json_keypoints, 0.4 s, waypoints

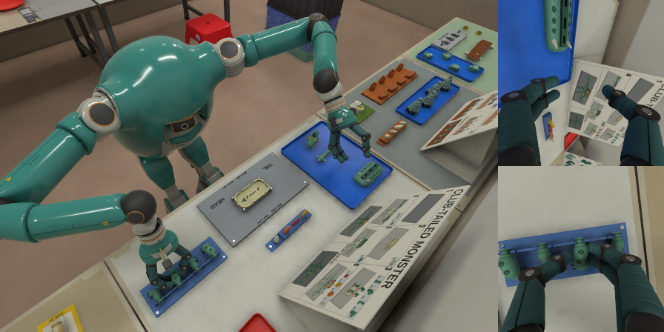R 521 -304 33, 37 -7 -92, -10 -99 3, 20, tips 0 -20 145, 12 18 147, -12 17 147. L 614 289 132, 76 -12 -64, 65 10 75, 64, tips 0 41 145, 12 -40 146, -12 -40 146. Base. Camera 795 -324 777, -44 42 -79, 67 74 3
{"right": {"points": [475.7, -295.8, 143.5, 522.6, -284.1, 31.9, 518.6, -323.8, 33.2], "thumb": [0.0, -19.7, 145.4], "index": [11.5, 17.6, 146.9], "middle": [-11.5, 17.2, 146.8]}, "left": {"points": [523.5, 303.3, 208.8, 641.6, 293.4, 162.9, 586.8, 284.7, 100.2], "thumb": [0.0, 40.8, 144.9], "index": [11.5, -40.1, 146.2], "middle": [-11.5, -40.0, 146.1]}, "base": [0.0, 0.0, 0.000]}

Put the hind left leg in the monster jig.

{"right": {"points": [475.7, -296.1, 143.2, 521.8, -292.5, 31.9, 519.4, -316.1, 32.7], "thumb": [0.0, -15.0, 143.5], "index": [11.5, 13.4, 145.0], "middle": [-11.5, 14.8, 145.9]}, "left": {"points": [523.4, 303.3, 209.1, 641.6, 293.4, 163.3, 586.7, 284.6, 100.4], "thumb": [0.0, 41.0, 144.9], "index": [11.5, -40.1, 146.1]}}
